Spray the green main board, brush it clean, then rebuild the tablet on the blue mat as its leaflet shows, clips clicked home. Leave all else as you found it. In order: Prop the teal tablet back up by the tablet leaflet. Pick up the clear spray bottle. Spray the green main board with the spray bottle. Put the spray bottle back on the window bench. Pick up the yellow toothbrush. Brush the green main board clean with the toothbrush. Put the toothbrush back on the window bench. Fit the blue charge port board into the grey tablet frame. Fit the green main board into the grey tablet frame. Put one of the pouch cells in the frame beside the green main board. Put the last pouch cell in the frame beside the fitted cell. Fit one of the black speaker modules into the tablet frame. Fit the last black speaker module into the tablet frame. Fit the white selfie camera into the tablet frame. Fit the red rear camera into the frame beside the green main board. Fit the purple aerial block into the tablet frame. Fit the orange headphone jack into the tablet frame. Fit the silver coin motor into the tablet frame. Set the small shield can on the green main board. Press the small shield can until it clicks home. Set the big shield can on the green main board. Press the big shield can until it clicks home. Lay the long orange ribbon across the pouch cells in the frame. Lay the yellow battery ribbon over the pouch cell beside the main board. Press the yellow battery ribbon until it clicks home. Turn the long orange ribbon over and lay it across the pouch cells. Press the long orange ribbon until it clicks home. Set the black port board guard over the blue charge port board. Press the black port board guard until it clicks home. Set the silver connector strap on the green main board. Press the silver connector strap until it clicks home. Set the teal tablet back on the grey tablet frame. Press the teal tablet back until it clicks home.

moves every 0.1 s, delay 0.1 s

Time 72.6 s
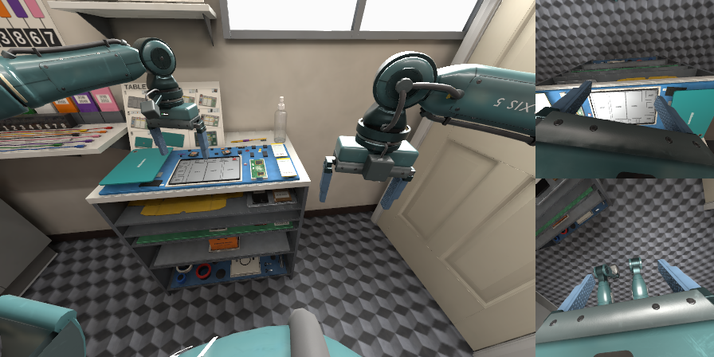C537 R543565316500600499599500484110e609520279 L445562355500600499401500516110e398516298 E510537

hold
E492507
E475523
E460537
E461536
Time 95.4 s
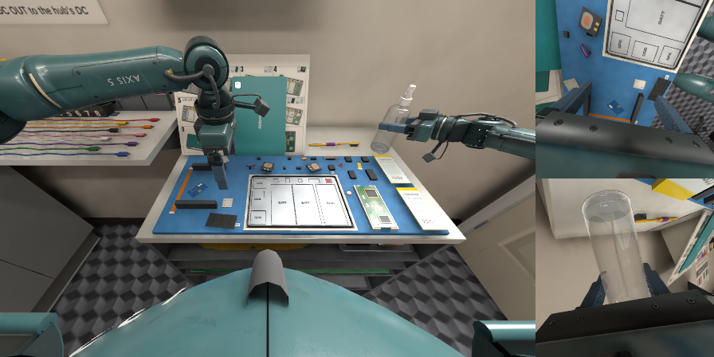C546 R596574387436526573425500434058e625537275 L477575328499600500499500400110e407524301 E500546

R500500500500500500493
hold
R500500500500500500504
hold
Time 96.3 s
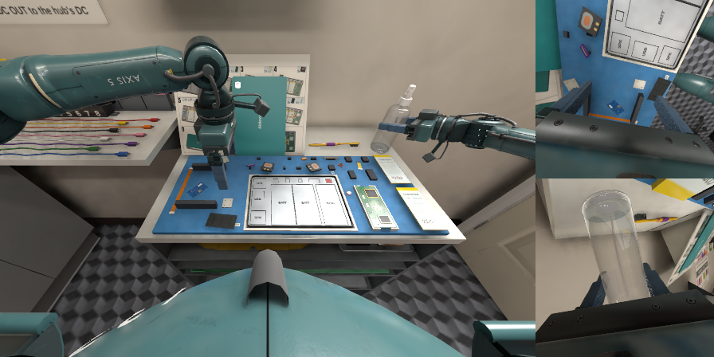C546 R596574387436527573425500434058e625537275 L477574328499600500500500400110e407524301 E500546

R503483491496500497500 L532478488503497493500
R504483485495499496500 L545475487504495489464
R506485480496500496500 L554474487506493485500
R506489477497500496500e511496476 L558476489506492482467
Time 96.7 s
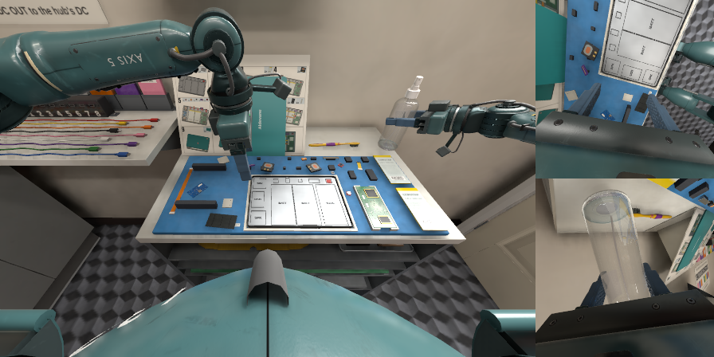C546 R598567383438534570425500434058e627532271 L492565324511599505506504400076e413519303 E500546

R507492474499501496500e513504469 L561478491506491479500
R508494474502503494500e513507465 L562480493506491478469
R510496473506506491500e513512460 L562482494505491478500
R510498473510508489500 L563483495505491477472
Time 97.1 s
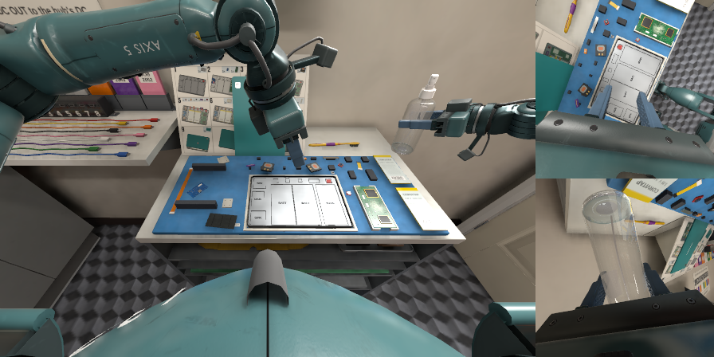C546 R602564370445538574422509438058e634533254 L521555320541590518523509403036e425517306 E500546

R512499473514510487500 L564485496504492477500
R511500474516511485500 L560487497504494479473
R508500482513508489500 L542491499502496486500
R504499490508505494500 L524496500501497492500
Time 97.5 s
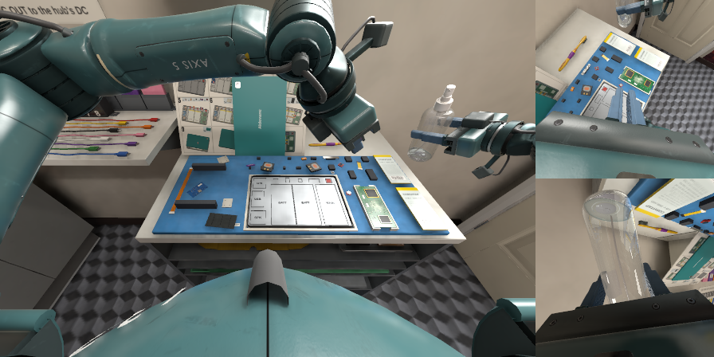C546 R606564361462531587418533453058e636540240 L544550318560575526533506406004e434517309 E500546

R502501494505503495500 L514498502501498495500
R502501494504503496500 L512499501501499496500
R503501494504503496500 L513498500501499496500e507498500
R504501495504504496500 L513498500501499496500
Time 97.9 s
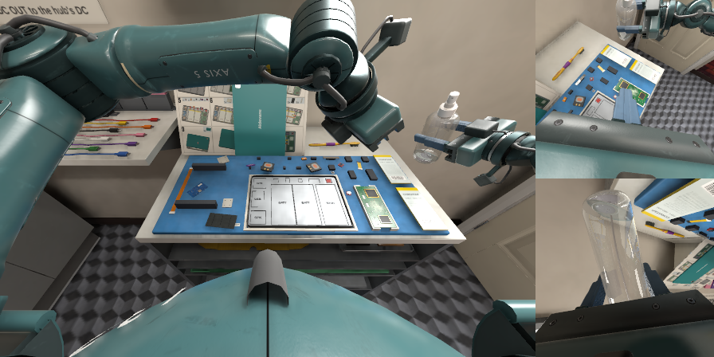C546 R608564358469526592419543461058e636544232 L551549319565570529536505407000e440518309 E500546

R503500495505504496500 L513498500500499496500
R503501494505504496500 L513499500500499496500
R503500494504503496500 L513498501501499496500
R503500493504503495500 L513498500501499497500
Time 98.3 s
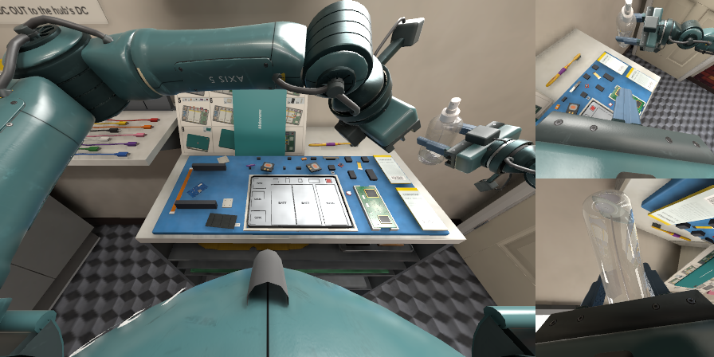C546 R609565355475522594419549467058e636544230 L556548319568567530538503408000e443518309 E500546

R502500493505504495500e497517490 L514499500500499497500
R502501493507505495500e496525488 L515500501500499497500
R502501494507505495500e494532489 L516500501500499497500
R502501494507504495500e492534490 L515499501501500497500
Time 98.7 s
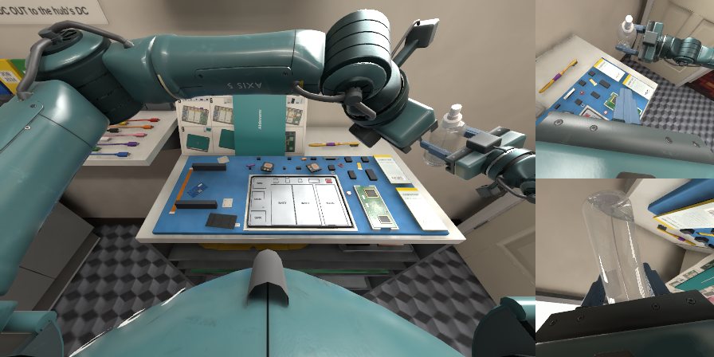C546 R610565353481516597422557475058e635549226 L562548319571564531539502408000e448519310 E500546

R502501494507504495500e491531490 L515499501501500497500
R502502494506504495500 L515499501500499497500
R502501493506504496500 L516499500500499497500
R503500492506504495500e490522490 L525501502
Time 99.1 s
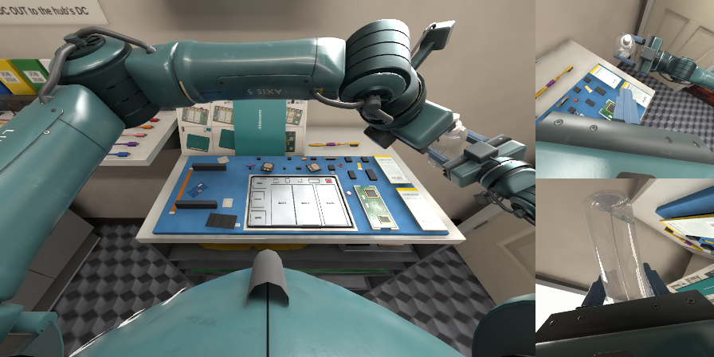C546 R611566349489507599425565487058e630565220 L570548319573560532540500408000e455521309 E500546

R502500494504503496500e493513493 L540505506500500498500
Re497505497 L540506506
L522504503
hold
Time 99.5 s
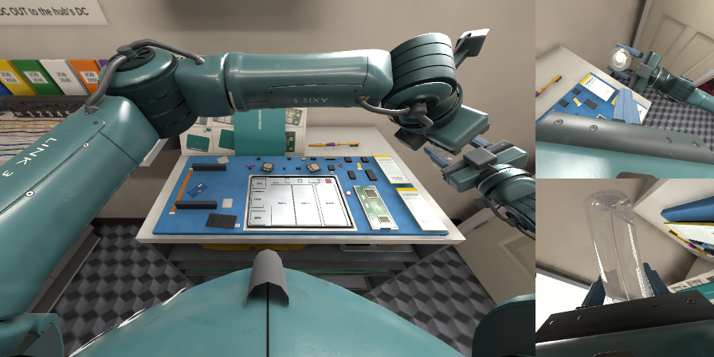C546 R612566348492504600427568491058e628569219 L583550321574559532540500408000e466523307 E500546

hold
hold
hold
R500501499
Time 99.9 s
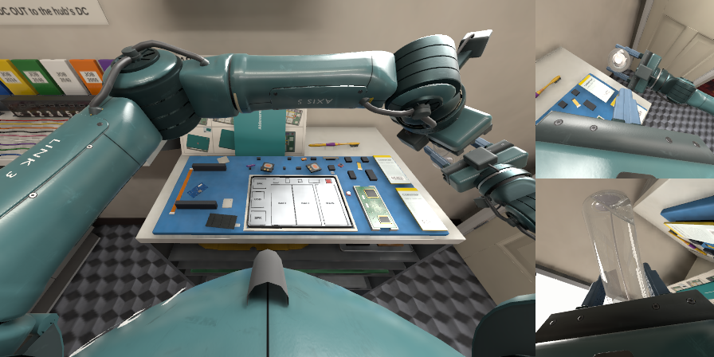C546 R612566348492504600427568491058e628569219 L583550321574559532540500408000e467523307 E500546

R500502497501498500500
R500503495501497500500
R499504493500496500500
R499503492500496500500
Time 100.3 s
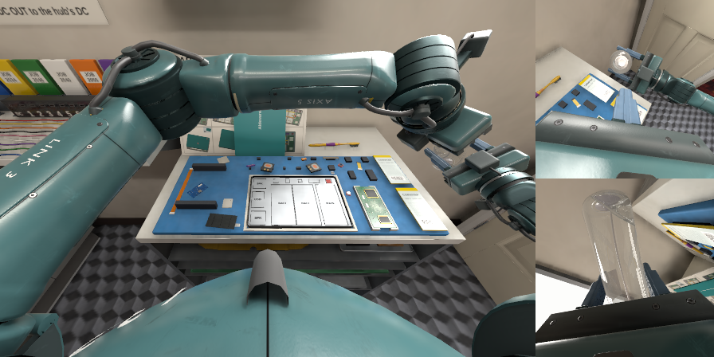C546 R612567346488503599428568489058e628567216 L583550321574559532540500408000e467523307 E500546

R498502492501495499500
R498501492501495499500
R498499493501495500500
R498498494501495500500e506479497
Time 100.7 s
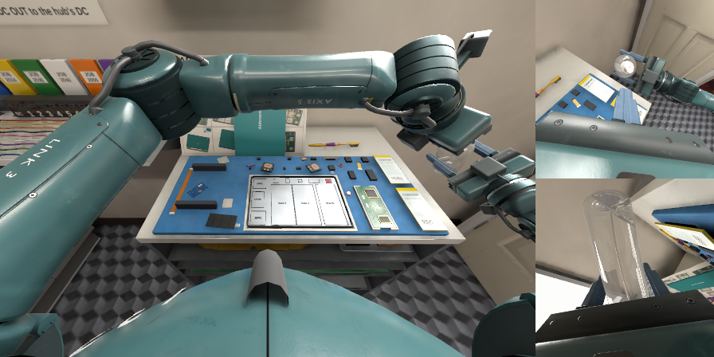C546 R611568343482502598429569485058e629564214 L583550321574559532540500408000e467523307 E500546

R498497495501496500500e507475499
R499495496501497499500e507472501
R499495498e506474502
R499495499e505476503
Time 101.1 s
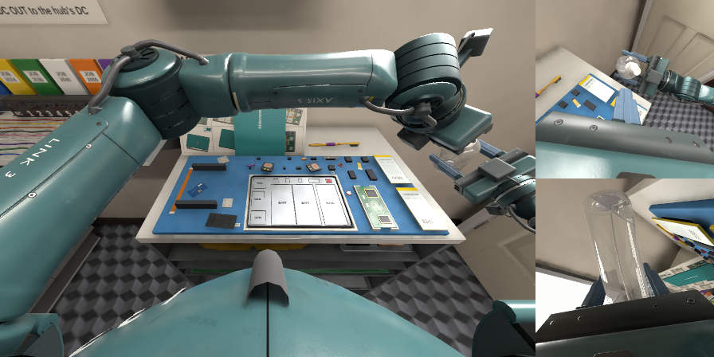C546 R610566341476501597430569482058e632554213 L583549321574559533540500408000e467523307 E500546

R500495500501499500500e504479506 L500500500
R501495501501500500500e504479505
R503496503501501499500e504480507
R503497504501503499500e503484509
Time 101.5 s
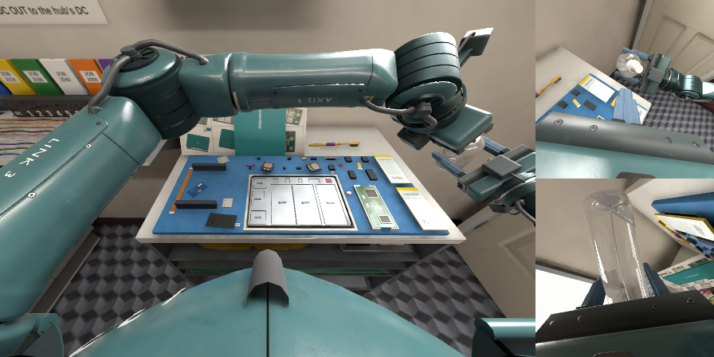C546 R610564342477500597430570483058e634542216 L583549321574559533540500408000e467522307 E500546

R505497505501504500500e502486509 Le500498500
R506499506501505500500e502487509 Le499499500
R507502506500506499500e501490510
R508502505501506499500e501491509
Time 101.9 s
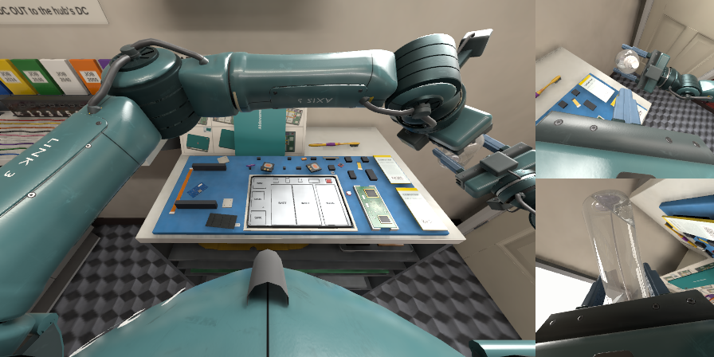C546 R612564344482499598430570488058e634538219 L583549321574559533540500408000e467522307 E500546

R508503504501506500500e501492509
R508505504500506500500e501494509
R507505504500505500500e501496508
R506504503501504500500e501498507
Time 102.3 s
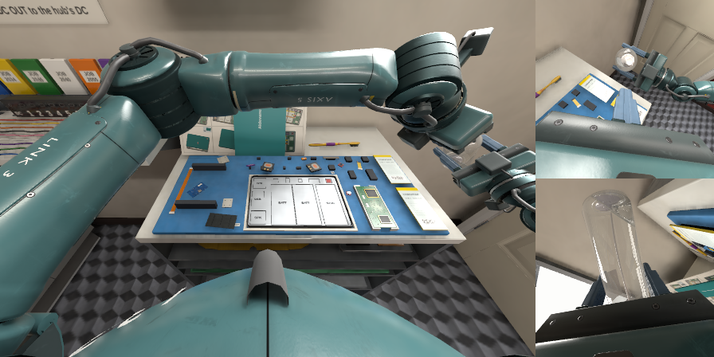C546 R616565346491498600429570495058e635535223 L583549321574559533540500408000e467522307 E500546

R504504502500504500500e501499504
R502503501e500499503
hold
hold
